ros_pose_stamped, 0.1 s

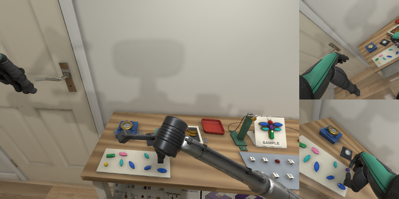R 483 -2 35, 0 0 -100, 100 1 0, 8, tips 17 30 106, 18 63 108, 6 43 74, -10 40 66, -21 39 59. L 380 300 297, 0 0 -100, -100 0 0, 96, tips 15 12 123, 21 -106 124, 4 -106 125, -13 -107 122, -28 -104 102. Base. Camera 182 7 434, 85 7 -52, 7 -100 -1
right_pose: {position: {x: 0.4826, y: -0.0022, z: 0.0350}, orientation: {x: 0.705, y: 0.709, z: 0.001, w: 0.002}}
right_gripper: {position: 0.0084}
right_thumb: {thumb_x: 0.0172, thumb_y: 0.0301, thumb_z: 0.1064}
right_index: {index_x: 0.0177, index_y: 0.0634, index_z: 0.1076}
right_middle: {middle_x: 0.0065, middle_y: 0.0434, middle_z: 0.0739}
right_ring: {ring_x: -0.0098, ring_y: 0.0403, ring_z: 0.0659}
right_little: {little_x: -0.0213, little_y: 0.0393, little_z: 0.0594}
left_pose: {position: {x: 0.3801, y: 0.3000, z: 0.2968}, orientation: {x: 0.707, y: -0.707, z: 0.000, w: 0.000}}
left_gripper: {position: 0.0960}
left_thumb: {thumb_x: 0.0151, thumb_y: 0.0120, thumb_z: 0.1231}
left_index: {index_x: 0.0211, index_y: -0.1057, index_z: 0.1242}
left_middle: {middle_x: 0.0040, middle_y: -0.1062, middle_z: 0.1253}
left_ring: {ring_x: -0.0125, ring_y: -0.1069, ring_z: 0.1215}
left_little: {little_x: -0.0281, little_y: -0.1044, little_z: 0.1022}
base: {forward: 0.0000, left: 0.0000, turn_left: 0.000}

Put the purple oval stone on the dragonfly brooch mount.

right_pose: {position: {x: 0.4930, y: -0.0099, z: 0.0271}, orientation: {x: 0.721, y: 0.693, z: 0.001, w: 0.002}}
right_gripper: {position: 0.0085}
right_thumb: {thumb_x: 0.0173, thumb_y: 0.0299, thumb_z: 0.1065}
right_index: {index_x: 0.0171, index_y: 0.0637, index_z: 0.1079}
right_middle: {middle_x: 0.0065, middle_y: 0.0429, middle_z: 0.0735}
right_ring: {ring_x: -0.0099, ring_y: 0.0404, ring_z: 0.0654}
right_little: {little_x: -0.0213, little_y: 0.0395, little_z: 0.0595}
left_pose: {position: {x: 0.3802, y: 0.3001, z: 0.2966}, orientation: {x: 0.707, y: -0.707, z: 0.000, w: 0.001}}
